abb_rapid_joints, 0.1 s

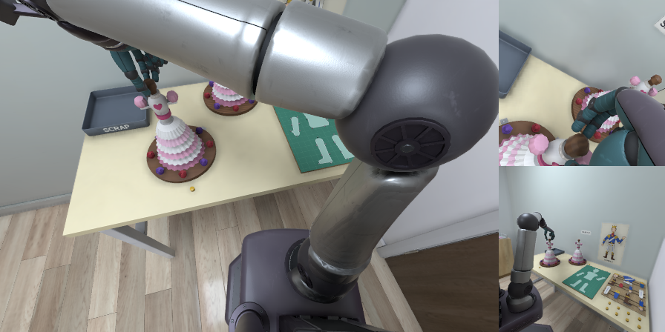R joints -27 14 42 73 -42 80 65, 378 384 264, -1 1 -100, 100 6 -1, 32, tips 14 23 124, 24 70 125, 6 71 125, -10 41 60, -22 40 54. Torso joints 437. Base. Camera 9 157 547, 52 2 -86, 3 -100 0
MoveAbsJ [-27.2,13.8,42.3,72.9,-41.9,80.2,65.0], vmax, fine, tool0;
g_MoveTo 31.9;
Set_thumb [13.9,23.3,124.0];
Set_index [23.9,69.8,125.4];
Set_middle [6.0,70.7,125.0];
Set_ring [-10.0,40.9,60.1];
Set_little [-22.0,40.3,54.1];
Set_torso [436.9];
Set_base [0.0,0.0,0.0];

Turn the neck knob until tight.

MoveAbsJ [-26.3,13.2,42.5,73.6,-41.4,78.5,63.0], vmax, fine, tool0;
g_MoveTo 30.8;
Set_thumb [14.2,23.6,124.0];
Set_index [23.9,70.5,125.5];
Set_middle [5.8,70.5,124.9];
Set_ring [-10.0,40.9,62.2];
Set_little [-21.2,39.5,55.2];
Set_base [0.0,-0.1,0.0];
